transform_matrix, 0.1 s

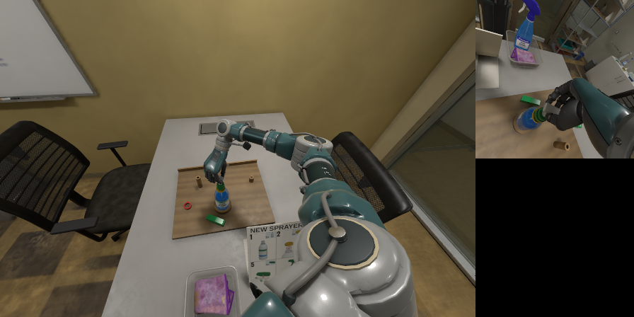R 503 -266 276, -3 0 -100, -29 96 0, 13, tips 17 28 125, 29 55 125, 5 57 125, -12 58 121, -26 56 109. Base. Head -39 47. Camera 116 -56 873, 53 -43 -73, -63 -78 0
matrix: -0.957 -0.288 -0.028 0.503 -0.288 0.958 -0.004 -0.266 0.028 0.004 -1.000 0.276; gripper: 0.013; thumb: 0.017 0.028 0.125; index: 0.029 0.055 0.125; middle: 0.005 0.057 0.125; ring: -0.012 0.058 0.121; little: -0.026 0.056 0.109
base: 0.000 0.000 0.000
head: -0.682 0.818

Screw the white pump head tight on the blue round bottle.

matrix: -0.957 -0.288 -0.034 0.503 -0.288 0.958 -0.004 -0.266 0.033 0.006 -0.999 0.276; gripper: 0.000; thumb: 0.019 0.065 0.109; index: 0.020 0.037 0.117; middle: 0.005 0.050 0.121; ring: -0.012 0.055 0.120; little: -0.027 0.053 0.109
